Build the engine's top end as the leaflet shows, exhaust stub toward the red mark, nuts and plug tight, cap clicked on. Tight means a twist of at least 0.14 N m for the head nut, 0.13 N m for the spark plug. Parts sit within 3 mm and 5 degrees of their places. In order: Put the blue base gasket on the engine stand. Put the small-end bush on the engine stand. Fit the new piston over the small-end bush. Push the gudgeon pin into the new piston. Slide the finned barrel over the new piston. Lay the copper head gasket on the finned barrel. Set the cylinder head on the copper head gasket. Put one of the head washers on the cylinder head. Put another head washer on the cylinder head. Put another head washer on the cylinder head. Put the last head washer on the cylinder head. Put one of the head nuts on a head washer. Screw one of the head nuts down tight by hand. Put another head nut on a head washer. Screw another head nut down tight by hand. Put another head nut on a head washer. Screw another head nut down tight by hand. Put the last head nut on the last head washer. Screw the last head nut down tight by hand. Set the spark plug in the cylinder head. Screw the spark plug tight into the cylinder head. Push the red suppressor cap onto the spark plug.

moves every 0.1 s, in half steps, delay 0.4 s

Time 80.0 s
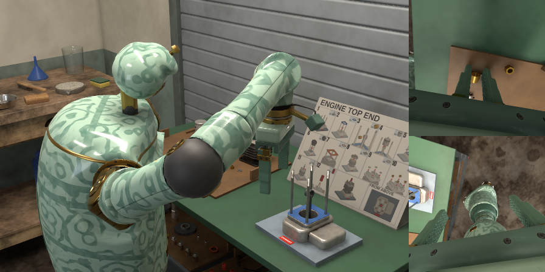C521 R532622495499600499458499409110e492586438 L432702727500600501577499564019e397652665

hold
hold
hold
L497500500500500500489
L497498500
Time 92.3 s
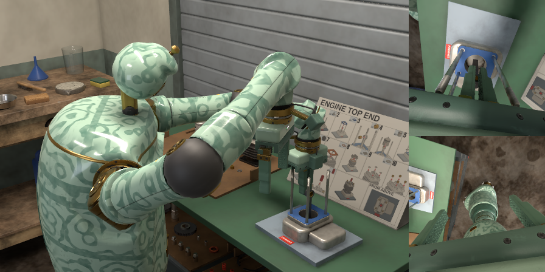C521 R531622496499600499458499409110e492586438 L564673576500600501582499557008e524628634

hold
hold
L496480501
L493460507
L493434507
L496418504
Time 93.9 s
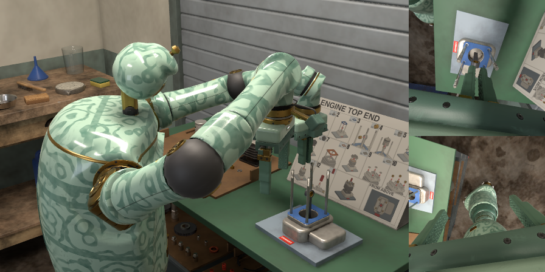C521 R532622495499600499458499409110e492586438 L563650577500600500582500557008e523612634

hold
B498502500
B493509500
B486518500
L494498506 B480527500
B474534499
B471539499
B470540499
B471537499
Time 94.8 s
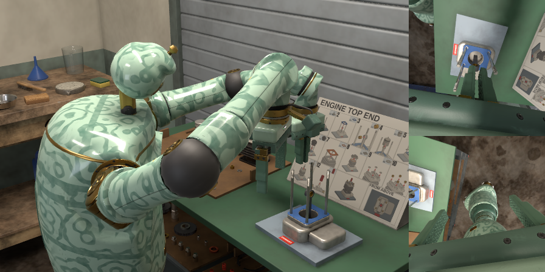C521 R528622500499600499458499409110e487586445 L559651582500600501582500557008e517612641

B474534499
B480527500
B486518500
hold
hold
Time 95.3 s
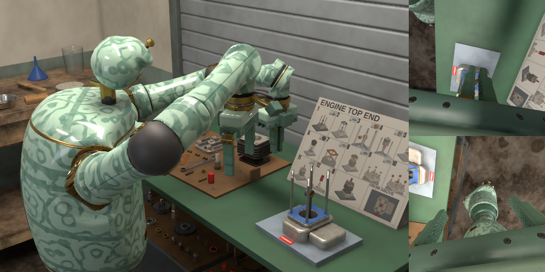C521 R512622519499600499458499409110e471586463 L544651601500600500583500556008e503612659

hold
hold
hold
hold
hold
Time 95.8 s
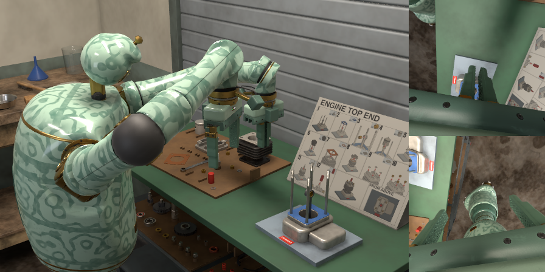C521 R508622524499600499458499409110e468586468 L539651606500600501583500556008e499612664

L491504525500478500540
L481510558500452500540
L470516596500426500540
L463522617500408500528
L459524627500396500500
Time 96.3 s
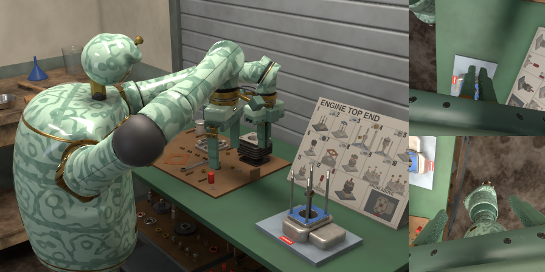C521 R508622525499600499458499409110e468586468 L539651607500600501582500557008e498612666

L459524630500392503500
L459524630500394503500
L457526631500394503500
L457526631501392501500
L457526634501392501500
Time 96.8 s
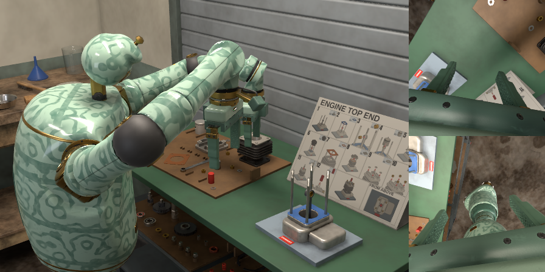C521 R508622525499600499458499409110e468586468 L530656633501600500521500598072e483611692

L459524630501394501500
L458524632501392501500
L458526632501392501500
L458526632501392501500
L460524631501394501500
